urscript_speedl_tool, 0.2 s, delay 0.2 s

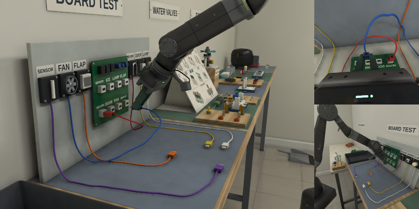R -56 222 881, -52 82 24, -42 0 -91, 17. Camera 1230, 0 24 97, 100 -1 0

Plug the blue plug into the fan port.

speedl(in_tool([0.002, -0.002, 0.004, 0.00, 0.00, -0.05]), a=5)
rq_move(255)
